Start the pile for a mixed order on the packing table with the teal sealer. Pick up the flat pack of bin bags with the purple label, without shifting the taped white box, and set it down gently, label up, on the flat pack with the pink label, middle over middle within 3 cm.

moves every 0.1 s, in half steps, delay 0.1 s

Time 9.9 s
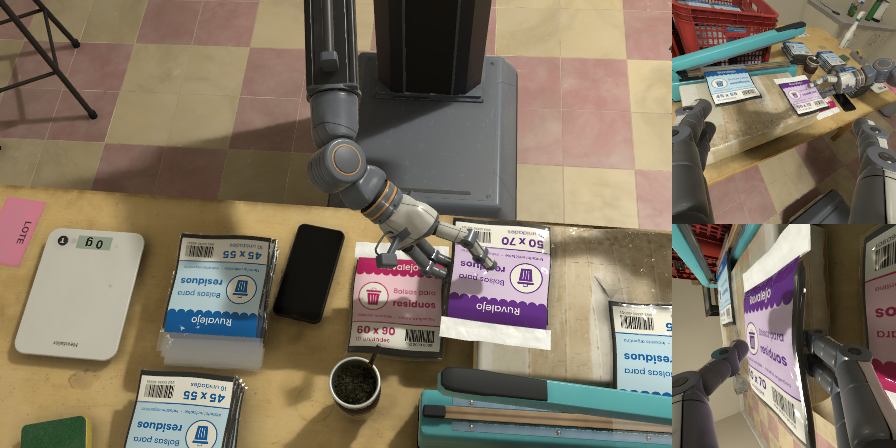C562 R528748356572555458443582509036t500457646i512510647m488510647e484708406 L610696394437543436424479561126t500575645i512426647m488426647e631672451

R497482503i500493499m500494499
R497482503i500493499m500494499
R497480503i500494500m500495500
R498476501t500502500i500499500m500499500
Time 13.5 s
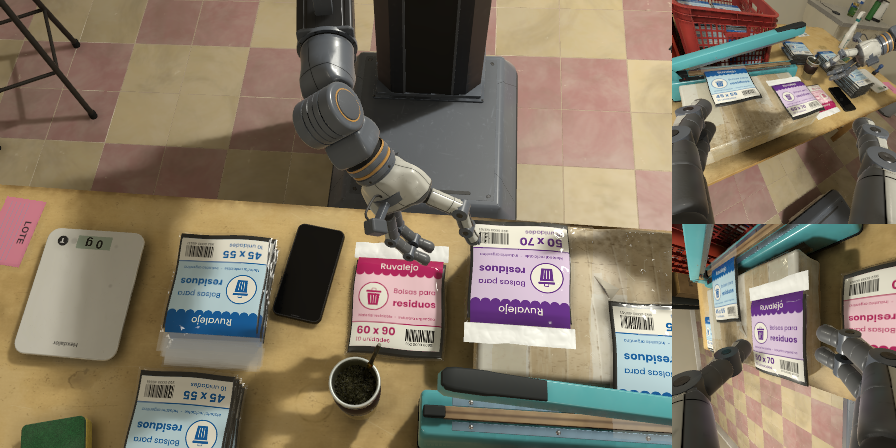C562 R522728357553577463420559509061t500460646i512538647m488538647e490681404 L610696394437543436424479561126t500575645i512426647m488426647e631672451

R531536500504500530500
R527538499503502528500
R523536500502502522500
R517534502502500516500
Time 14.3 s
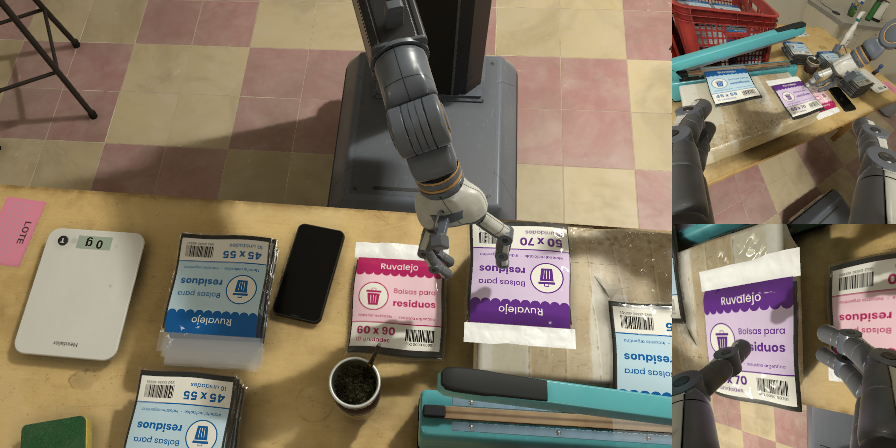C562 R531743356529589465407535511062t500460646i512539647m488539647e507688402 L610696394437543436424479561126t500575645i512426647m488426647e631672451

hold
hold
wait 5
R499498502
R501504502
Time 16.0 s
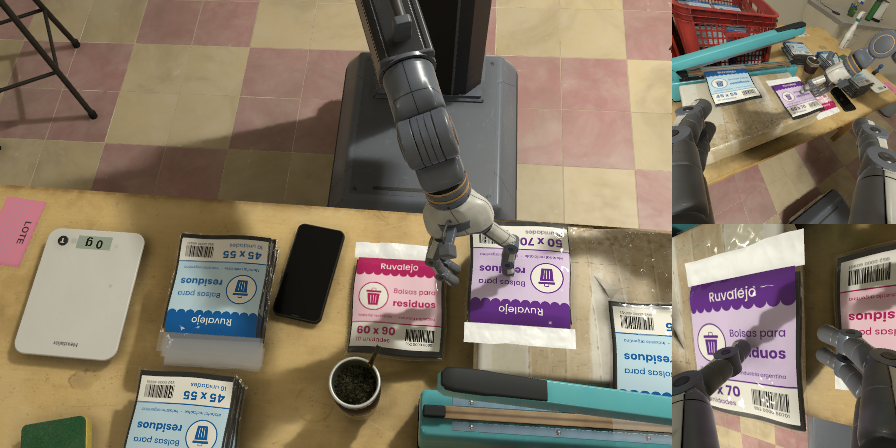C562 R533749356529589465407535511062t500460646i512539647m488539647e509692401 L610696394437543436424479561126t500575645i512426647m488426647e631672451

R501508502
R501508502
R500508500
R500510500
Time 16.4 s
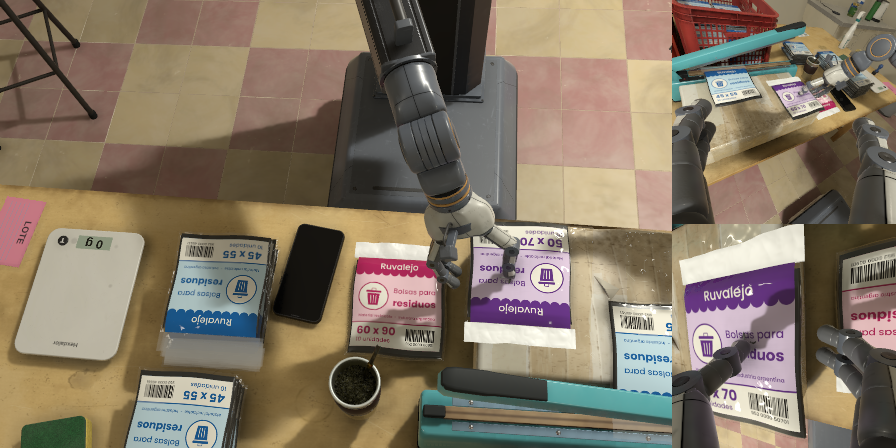C562 R534750356530589465407535511062t500459646i512539647m488539647e510693401 L610696394437543436424479561126t500575645i512426647m488426647e631672451

R499494502
hold
hold
hold
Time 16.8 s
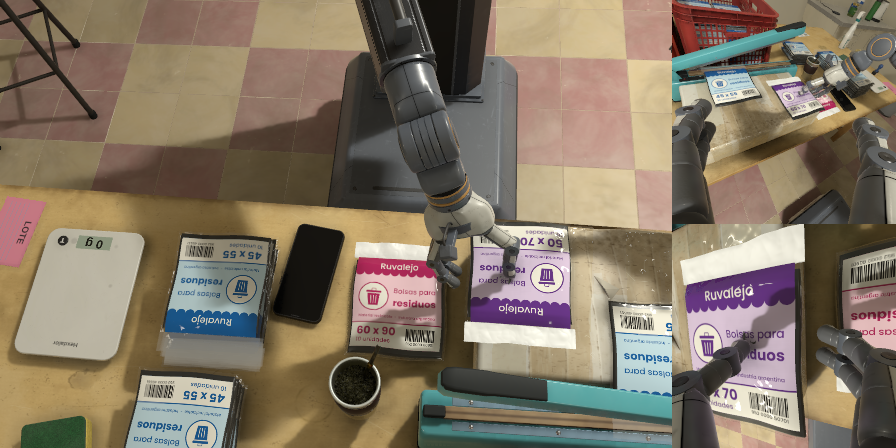C562 R534750356530589465407535511062t500459646i512539647m488539647e509693401 L610696394437543436424479561126t500575645i512426647m488426647e631672451

hold
Rt500501499
R498502501499500496500
R494508502499500490500
R488512503499500482500t500501500
R485512504497500474500
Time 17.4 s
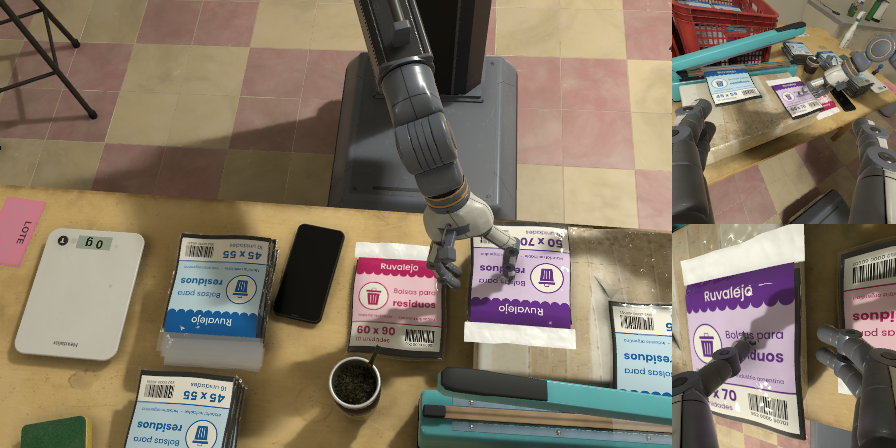C562 R533751356534587465409539510063t500459645i512539647m488539647e506695401 L610696394437543436424479561126t500575645i512426647m488426647e631672451

R482510503496500468500
R480512503495500464500
R482512503495500464500
R482512503495500466500t500503501
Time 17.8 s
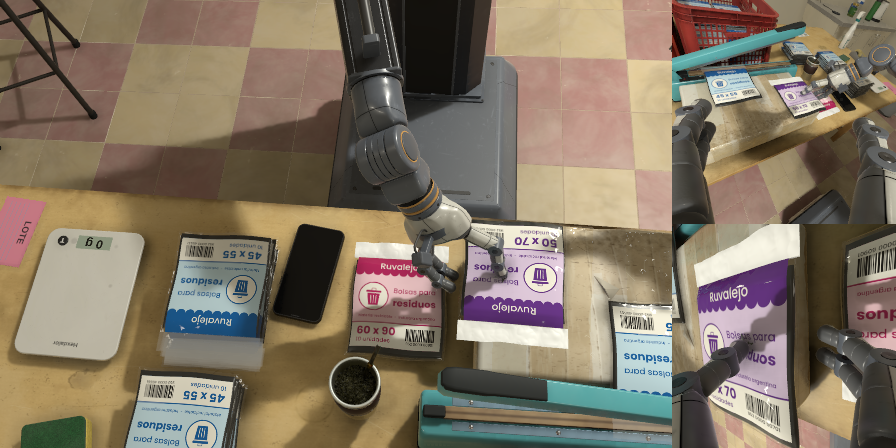C562 R531753356553577463420559509064t500458645i512539647m488539647e494703403 L610696394437543436424479561126t500575645i512426647m488426647e631672451

R486510502496500470500t500504501
R488508503497500474500
R492504502497500482500t500505500
hold
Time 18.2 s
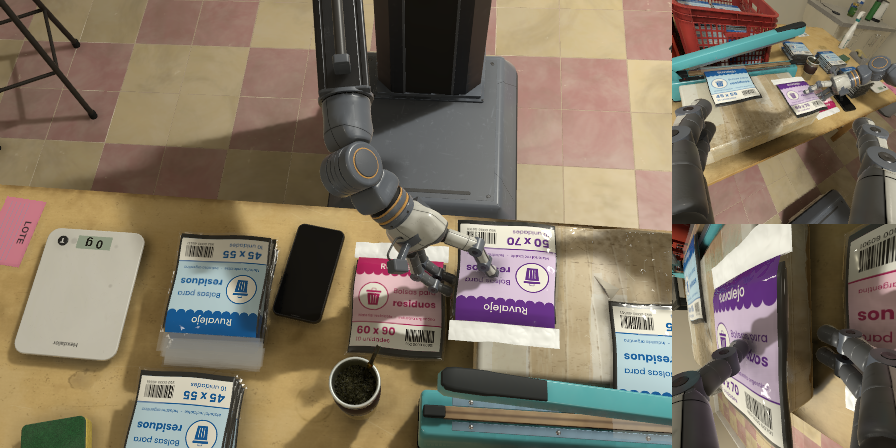C562 R529755357567564461434574508063t500458646i512539647m488539647e486710404 L610696394437543436424479561126t500575645i512426647m488426647e631672451

Rt500505500
Rt500505499
hold
R500498500499500496500t500501500i500495500m500495500
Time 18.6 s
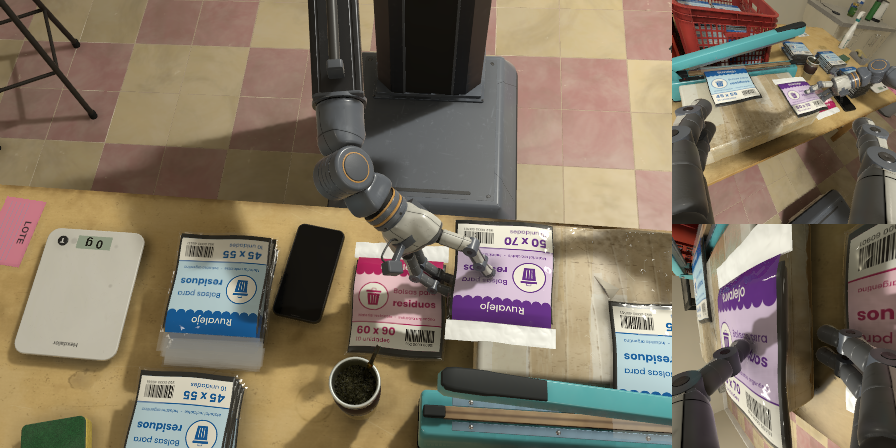C562 R528755357568562461435576507062t500460646i512539647m488539647e486711404 L610696394437543436424479561126t500575645i512426647m488426647e631672451

R504496499498500484500t500499500
R506492498497500482500i500495500m500495500
R506488498499500488500i500495500m500495500
R506484500i500495500m500495500
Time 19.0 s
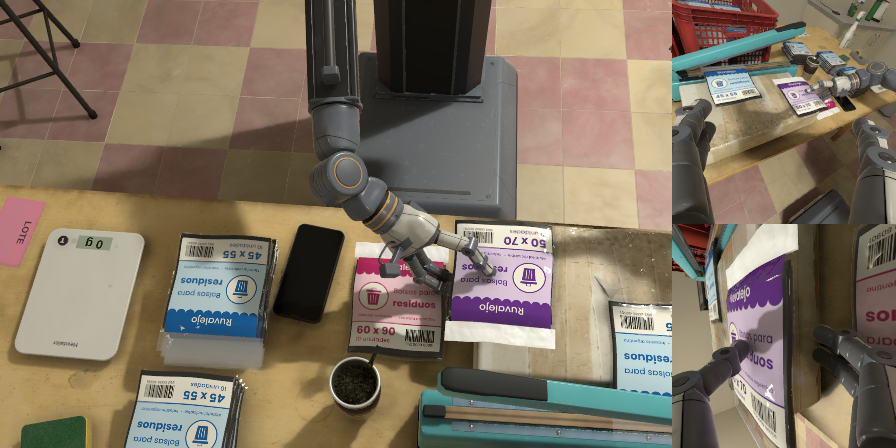C562 R530754356573555460442581507058t500459646i512534647m488534647e484713404 L610696394437543436424479561126t500575645i512426647m488426647e631672451

R504486501i500495500m500495500
R505490503i500495500m500494500
R502492501500502500500i500495500m500494500
R501492502i500495500m500494500
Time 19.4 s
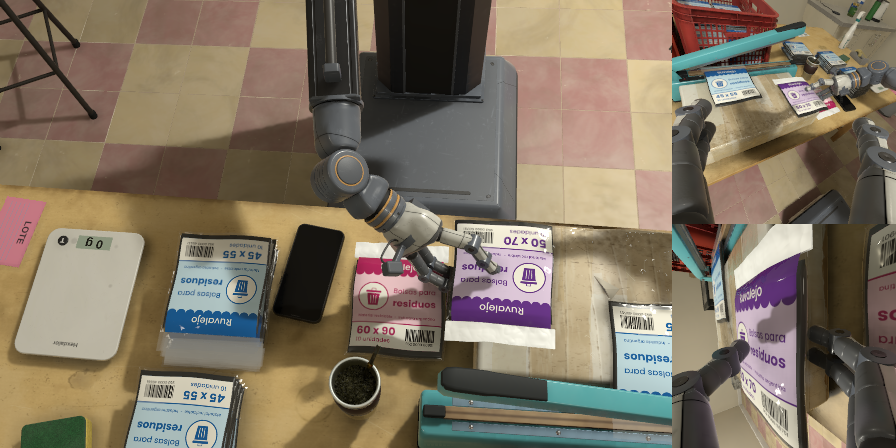C562 R531752356573555460443582507052t500459646i512528647m488527647e485712404 L610696394437543436424479561126t500575645i512426647m488426647e631672451

R499492502i500495500m500494500
R497492503i500495500m500494500
R496492501i500495500m500494500
R494492502i500495500m500494500
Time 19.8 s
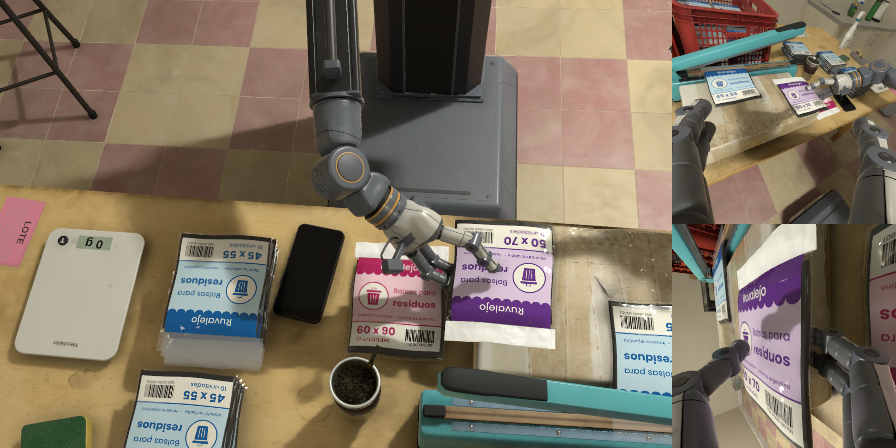C562 R530751356573555460443582507046t500459646i512522647m488521647e485711405 L610696394437543436424479561126t500575645i512426647m488426647e631672451

R494492502i500495500m500494500
R494490502i500495500m500494500
R496490501i500495500m500494500
R497490503500502500500i500495500m500494500
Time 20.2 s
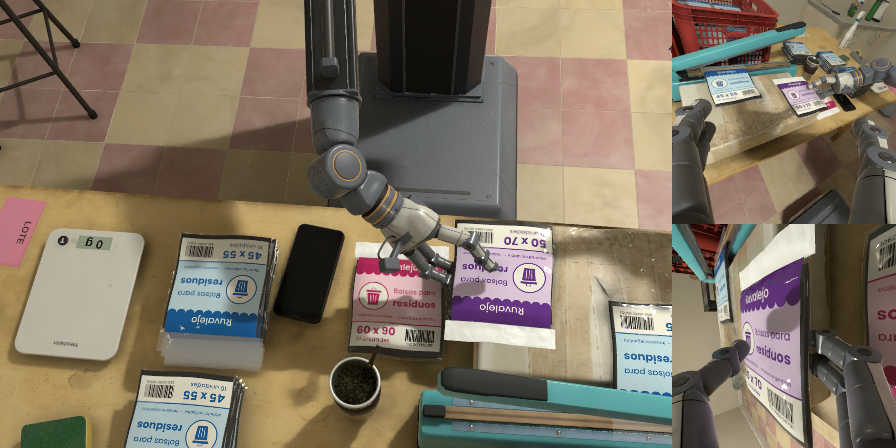C562 R529750356573555460443582507040t500459646i512517647m488514647e484710405 L610696394437543436424479561126t500575645i512426647m488426647e631672451

R497488503i500495500m500494500
R496484501i500495500m500494500
R496482501i500494500m500494500
R494480502i500494500m500494500
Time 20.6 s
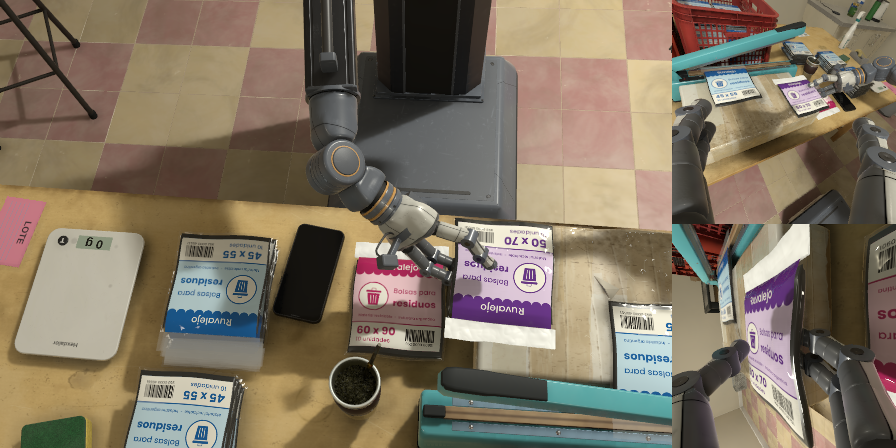C562 R529747356573555459443582508034t500459646i512512647m488508647e483708405 L610696394437543436424479561126t500575645i512426647m488426647e631672451

R495480503i500494500m500493500
R497482503i500494500m500494499
R499486502i500494500m500495499
R498486501i500494500
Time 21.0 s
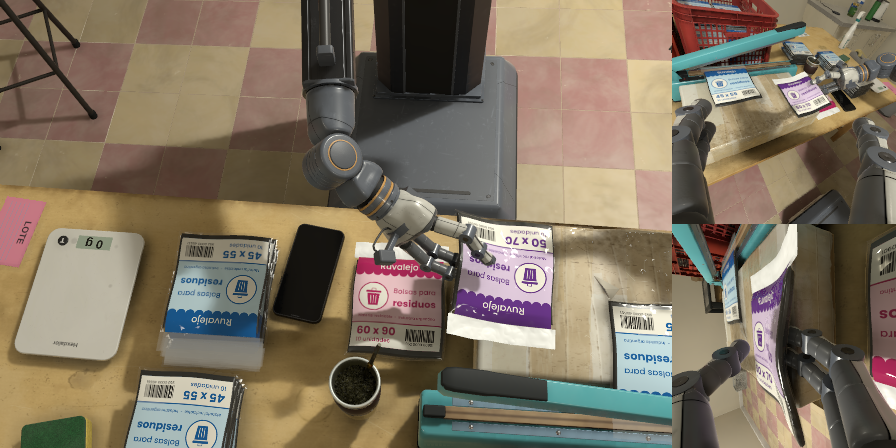C562 R528744356573555459443582508028t500459646i512505647m488502647e483705406 L610696394437543436424479561126t500575645i512426647m488426647e631672451

R498482501t500503500i500498499m500497499
R496476501t500508499i500496497m500494497
R497472503500498500500t500505500i500498500m500499500
R490458503t500505500i500498500
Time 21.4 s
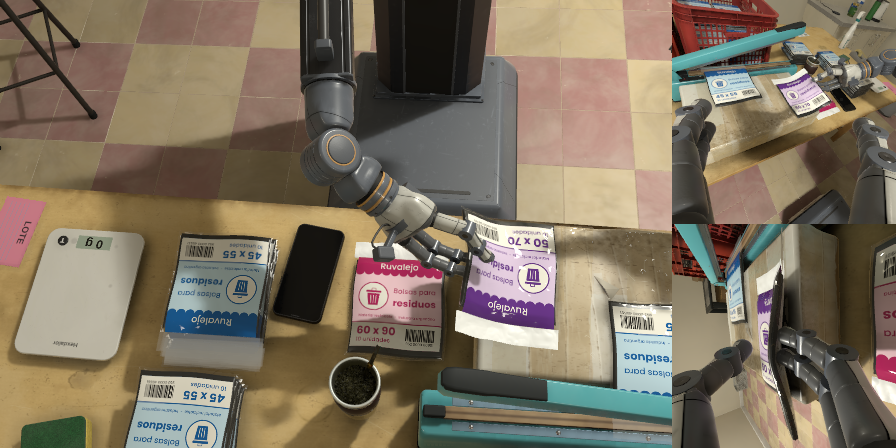C562 R528740356573555460443582508019t500464645i512501646m488498646e482702406 L610696394437543436424479561126t500575645i512426647m488426647e631672451

R482440501500498500500t500504500i500499501
R466430503500496500500t500505500
R447428504t500505500
R433436503500496500500t500505500
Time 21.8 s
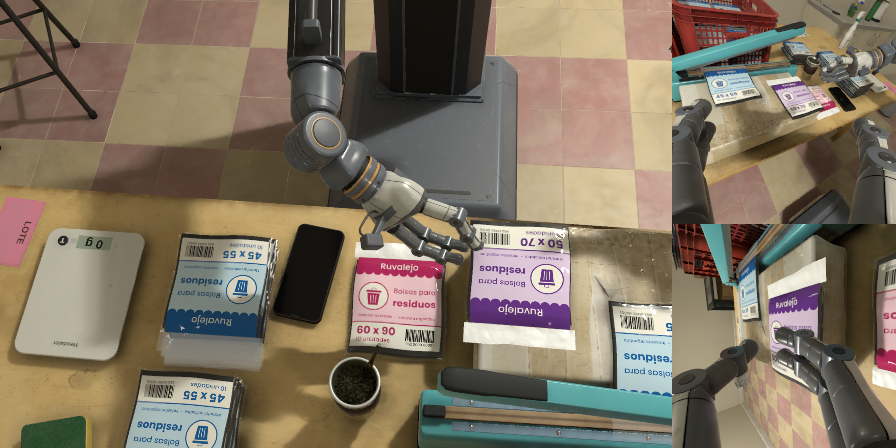C562 R521728357574555461442581506014t500469645i512500647m488500647e477691405 L610696394437543436424479561126t500575645i512426647m488426647e631672451

R426450503499496498500t500505500
R435466503t500505500i500504500m500504500
R452478505t500505500
R472488503t500505500
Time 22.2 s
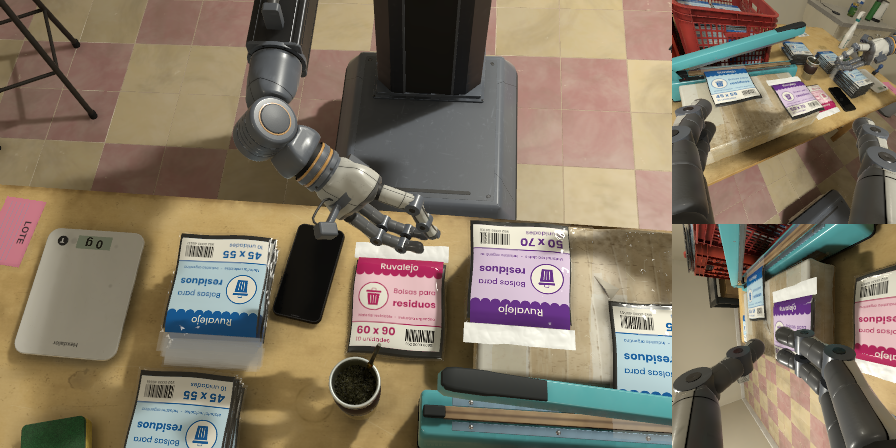C562 R509720357575555462443582505010t500474645i512502646m488502647e466686405 L610696394437543436424479561126t500575645i512426647m488426647e631672451

R486494502t500505500
Rt500505500m500501500
R501498502t500505500
Rt500505500
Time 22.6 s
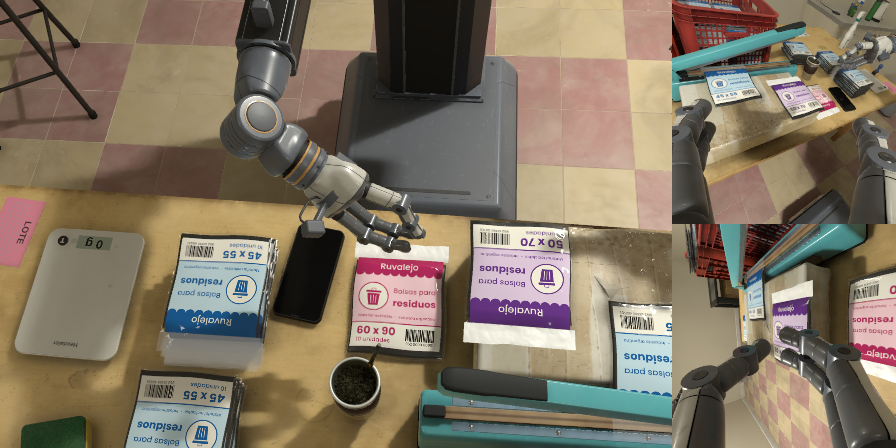C562 R507720357575555462443582505006t500480645i512504647m488504647e464685405 L610696394437543436424479561126t500575645i512426647m488426647e631672451

Rt500505500
Rt500505500
R501498502t500505500
Rt500505500
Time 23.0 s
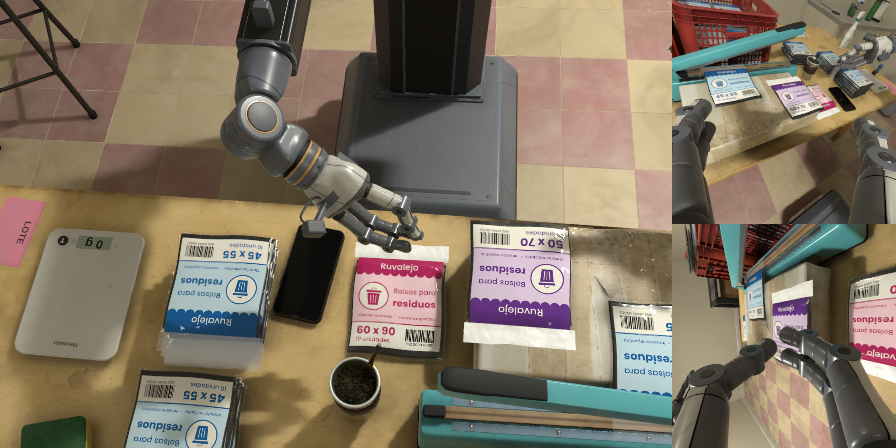C562 R507720357575555462443582505001t500486645i512504647m488504647e465685405 L610696394437543436424479561126t500575645i512426647m488426647e631672451

R501498502t500505500
Rt500505500
Rt500505500
R502498501501500502500t500498500i500507500m500507500
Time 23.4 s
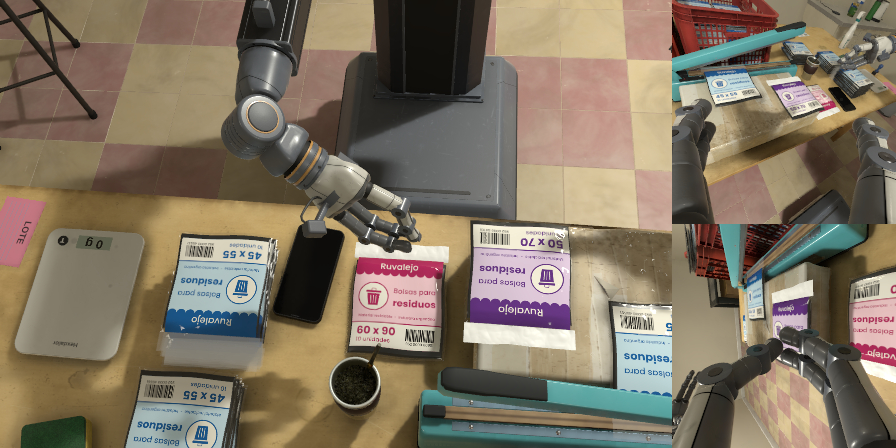C562 R507720357575555462443582505000t500492645i512504647m488504647e465685405 L610696394437543436424479561126t500575645i512426647m488426647e631672451

R516502500500500506500t500488500i500515500m500515500
R533506500501500512500t500479500i500522500m500521500
R548510500502500522500t500474500i500527500m500524500
R555516498504502530500t500478500i500523500m500523500
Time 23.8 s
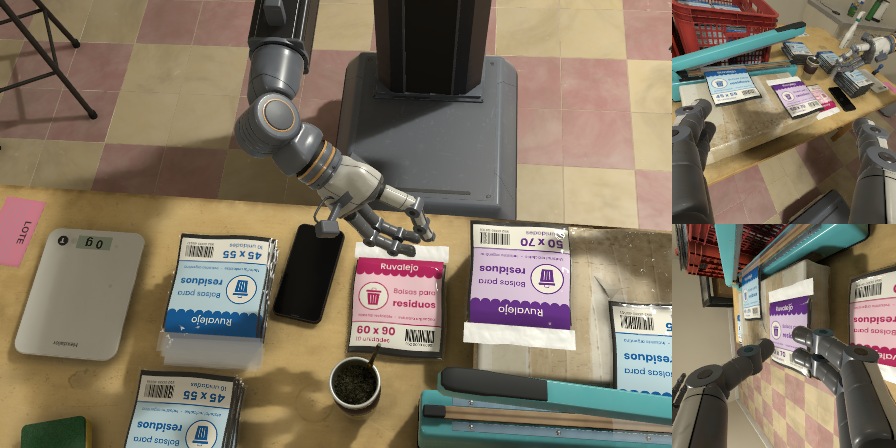C562 R513722357570561463436577506031t500474646i512523647m488522647e472683404 L610696394437543436424479561126t500575645i512426647m488426647e631672451

R557522497503502536500
R553530498504502538500
R549536499504502538500m500504500
R543540499504502538500
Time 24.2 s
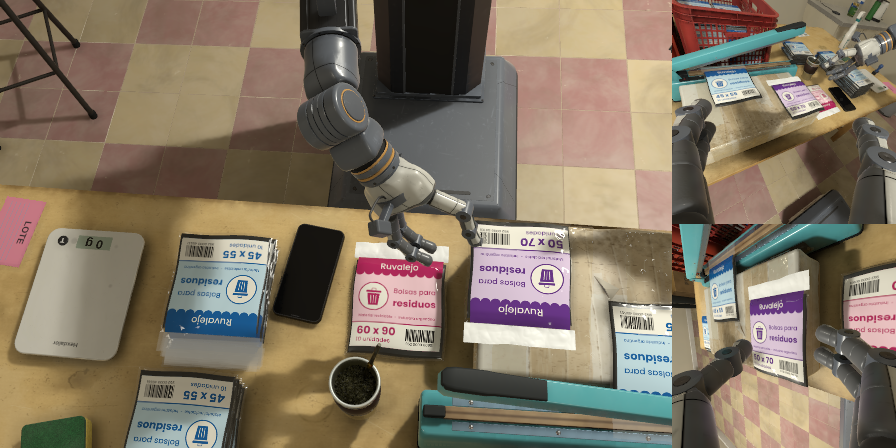C562 R523729356551578464419557509060t500461646i512538647m488537647e490681403 L610696394437543436424479561126t500575645i512426647m488426647e631672451

R537544500503502534500
R531544500502502531500
R523542500502502522500
R516536500502500514500
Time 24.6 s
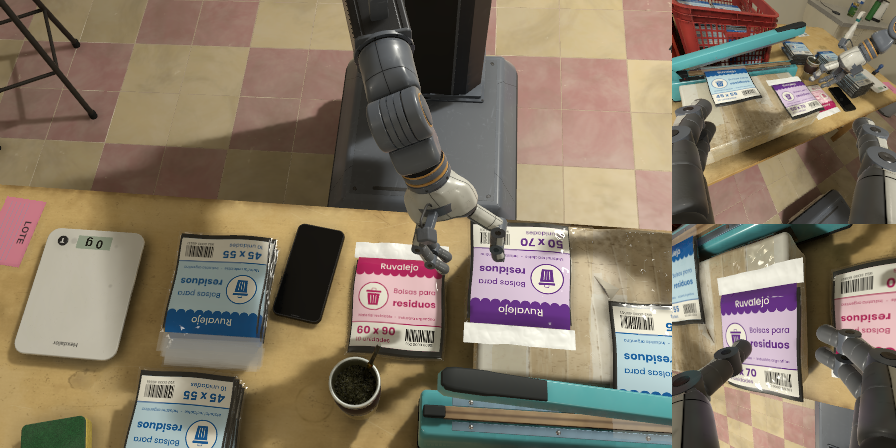C562 R530738356533588465408538511060t500461646i512538647m488538647e505684402 L610696394437543436424479561126t500575645i512426647m488426647e631672451

R511532501502500508500
R509526502
R504516501
hold
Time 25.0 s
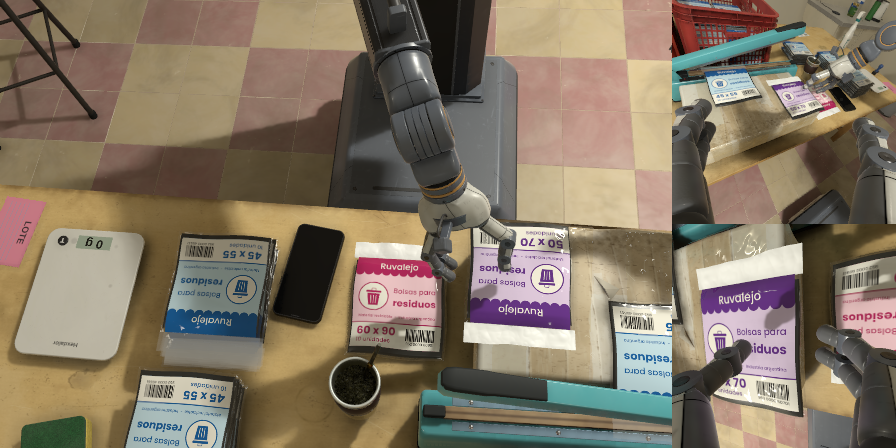C562 R532744356530589466407535511060t500461646i512538647m488538647e508688401 L610696394437543436424479561126t500575645i512426647m488426647e631672451

hold
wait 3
R497496503
hold
hold
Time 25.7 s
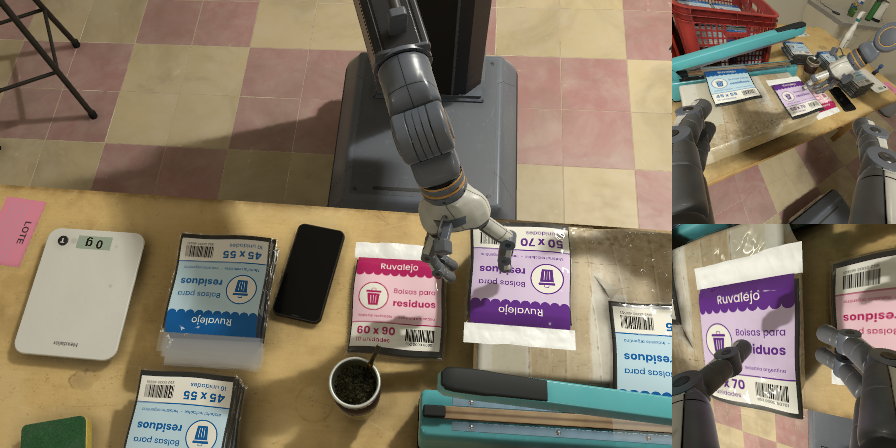C562 R531744356530589466407535511060t500461646i512538647m488538647e508688401 L610696394437543436424479561126t500575645i512426647m488426647e631672451

hold
R500498500
R500502500
R502506501
R504508501
R506508500
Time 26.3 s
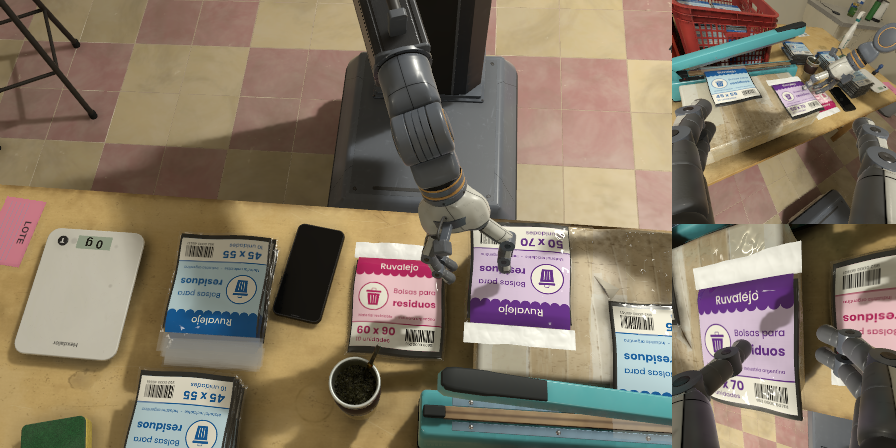C562 R532745356530589466407535511060t500461646i512538647m488538647e508689401 L610696394437543436424479561126t500575645i512426647m488426647e631672451

R504508501
R504508501
R504510501
R504510501
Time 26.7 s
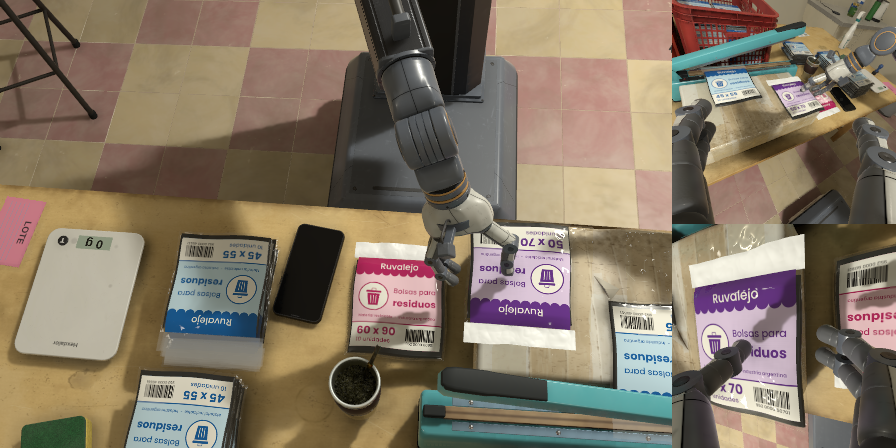C562 R533747355530589466407535511060t500461646i512538647m488538647e509691400 L610696394437543436424479561126t500575645i512426647m488426647e631672451

R502508501
R501506502
R501508502
R500508500
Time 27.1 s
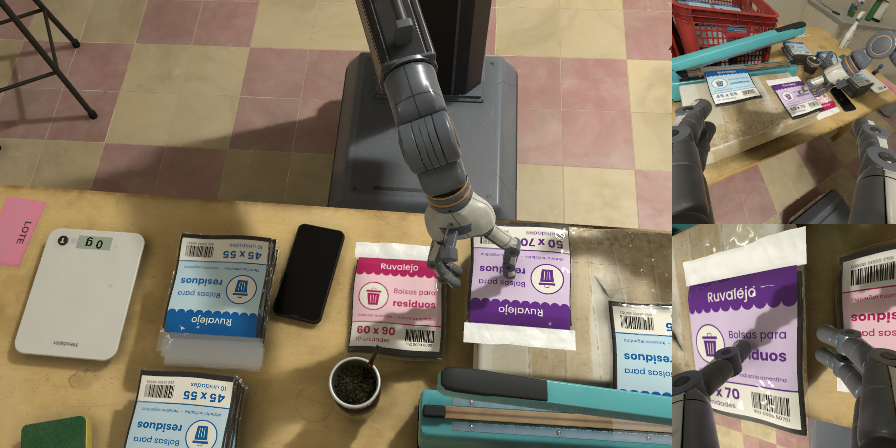C562 R534749355530589466407535511061t500460646i512538647m488538647e510693400 L610696394437543436424479561126t500575645i512426647m488426647e631672451

R500510500
R499496502
hold
hold
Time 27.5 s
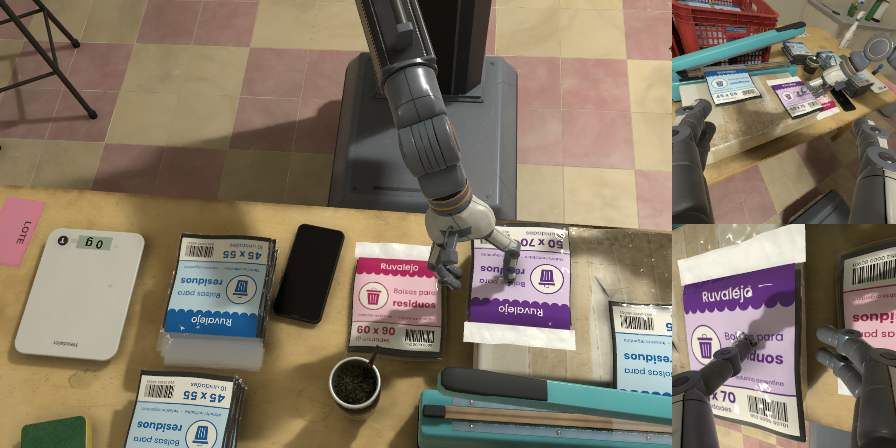C562 R534750355530589466407535511061t500460645i512538647m488538647e509693400 L610696394437543436424479561126t500575645i512426647m488426647e631672451

hold
hold
hold
R496504501498500492500
R490510503498500484500
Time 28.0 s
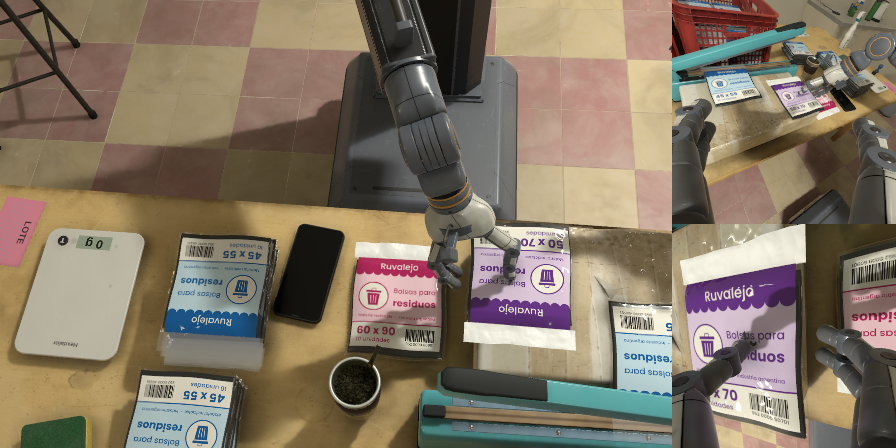C562 R534750355531588465408537511061t500460646i512538647m488538647e509693401 L610696394437543436424479561126t500575645i512426647m488426647e631672451

R484512502496500476500t500501500
R482512503496500470500
R480512503495500466500
R481514505495500464500
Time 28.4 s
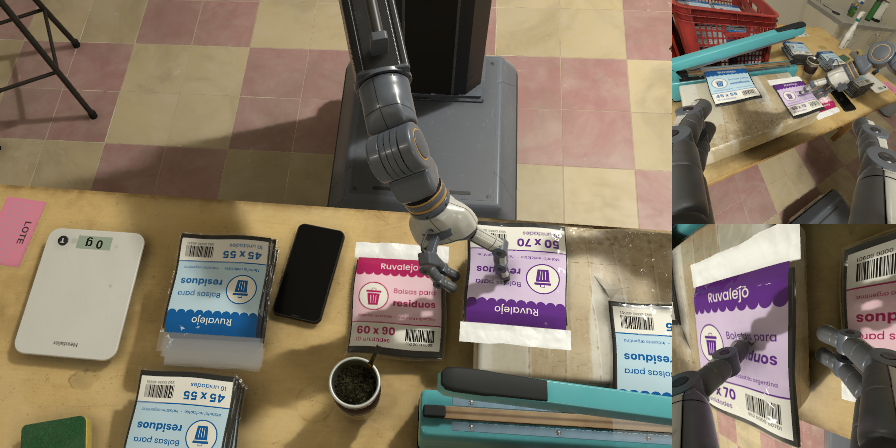C562 R531753356548580463417555510062t500459646i512538647m488538647e498700402 L610696394437543436424479561126t500575645i512426647m488426647e631672451

R482512503495500464500t500503500
R484512502495500466500
R486508502497500472500t500504500
R490506503496500478500
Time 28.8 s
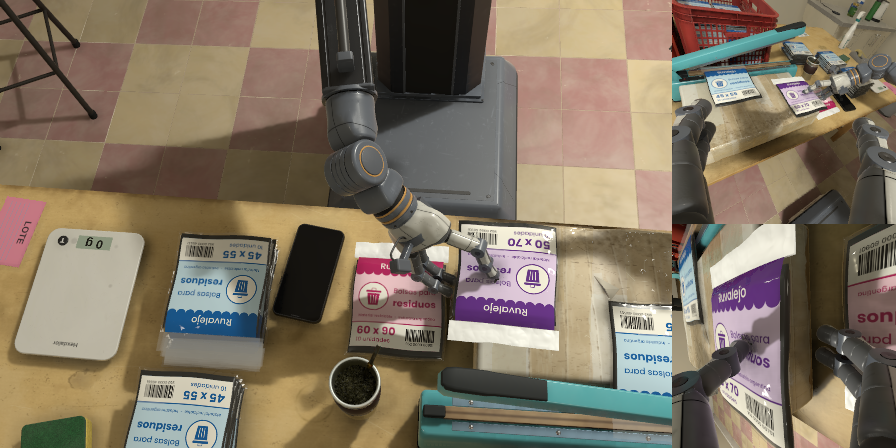C562 R529755356565565461432573508063t500458646i512538647m488538647e487709404 L610696394437543436424479561126t500575645i512426647m488426647e631672451

R494504502499500488500t500505500
hold
hold
Rt500505499
hold
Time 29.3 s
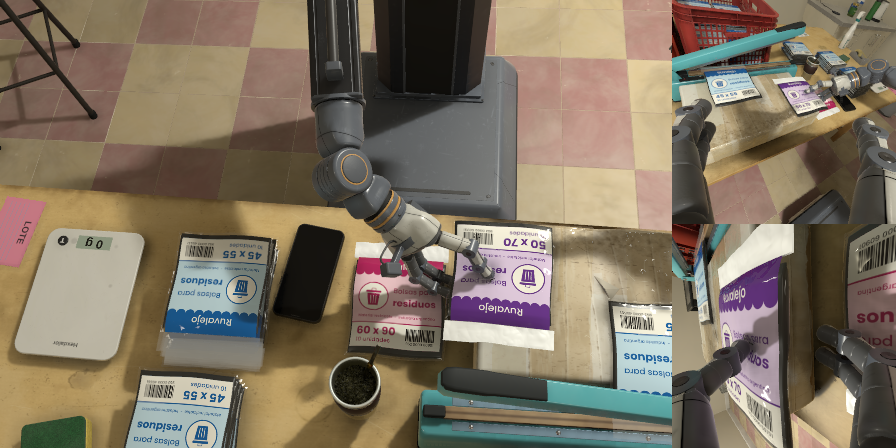C562 R528755356568561461436576508062t500460646i512538647m488538647e485711404 L610696394437543436424479561126t500575645i512426647m488426647e631672451

hold
hold
hold
hold
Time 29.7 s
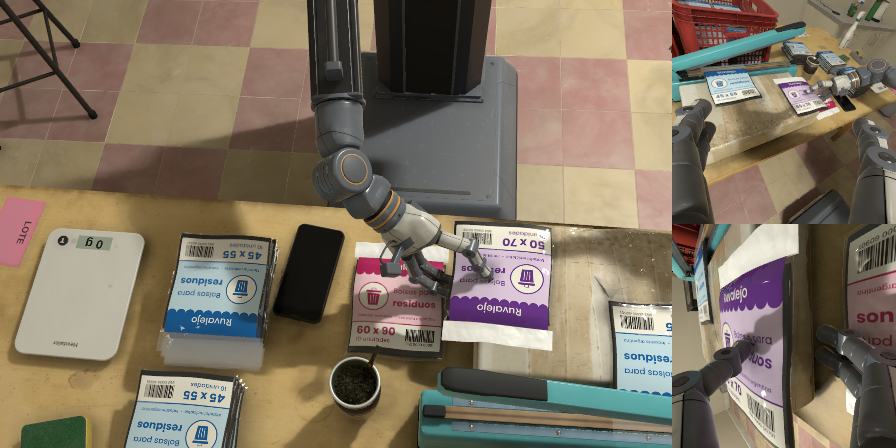C562 R528755356568561461436576508060t500461645i512538647m488538647e485711404 L610696394437543436424479561126t500575645i512426647m488426647e631672451

R504498501497500490500t500502500i500495500m500495500
R508498500496500478500t500501500i500488500m500488500
R508502500496500468500t500500501i500488500m500488500
R508502500495500466500i500488500m500488500
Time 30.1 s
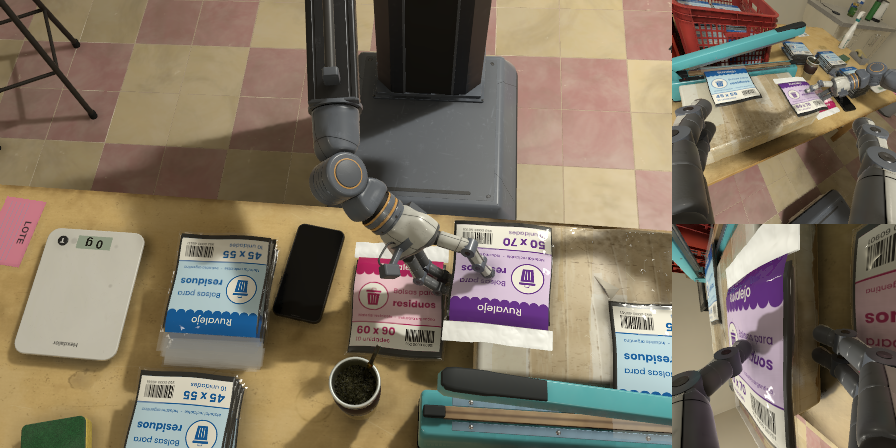C562 R530755356576551460446584506052t500461645i512530647m488530647e483716404 L610696394437543436424479561126t500575645i512426647m488426647e631672451

R502500501495500472500t500505500i500500499m500499499
R496494501497500480500t500511499i500498499m500497499
R493492504t500507500i500497500m500497500
R495492503t500512500
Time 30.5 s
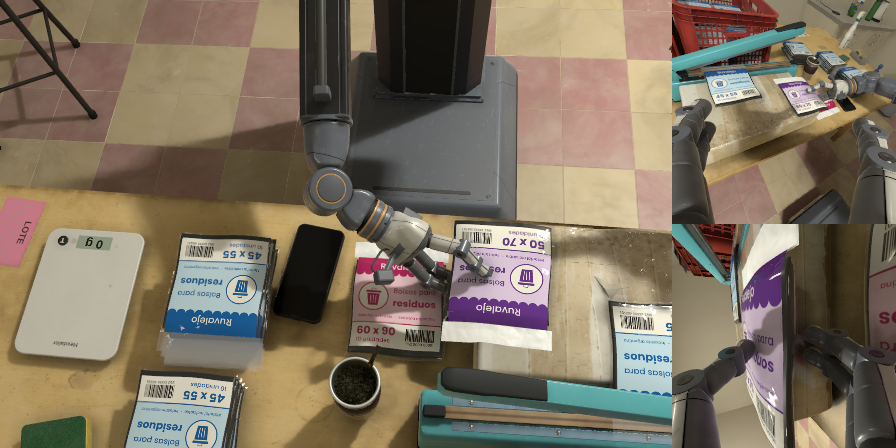C562 R530754356582539459459591505040t500468645i512526646m488525646e479722404 L610696394437543436424479561126t500575645i512426647m488426647e631672451

R497492503t500505500
R498492501t500505500
R496492501m500498500
R496492501t500507498i500496499m500495499
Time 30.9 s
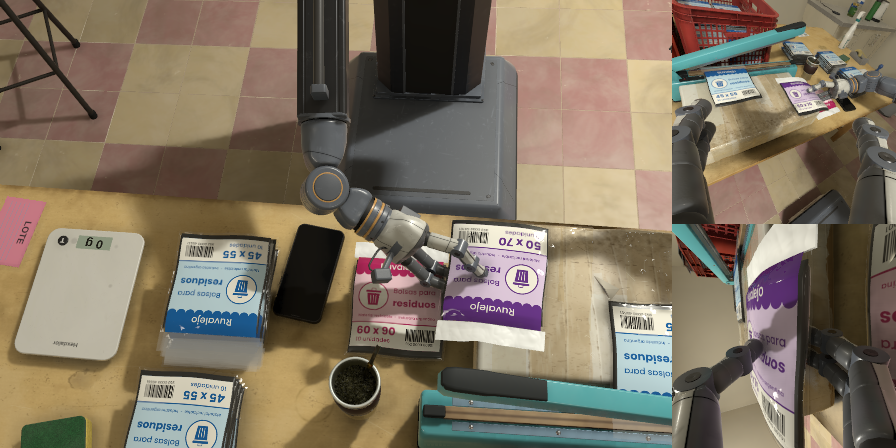C562 R529753356582539459459591505033t500473646i512522646m488522647e479721404 L610696394437543436424479561126t500575645i512426647m488426647e631672451

Rt500504500i500499500m500500499
Rt500504499i500497499m500497499
Rt500501501i500501501m500502501
Rm500502501
